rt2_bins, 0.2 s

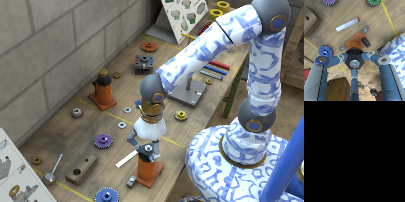R 315 207 139, 0 0 -100, -94 -34 0, 36, tips 0 -25 145, 23 13 145, -22 13 145. Base. Camera 67 810 962, 28 -67 -69, -89 -45 7

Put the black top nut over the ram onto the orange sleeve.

0 128 128 126 128 128 128 217 128 128 128 128 128 128 128 128 128 128 128 128
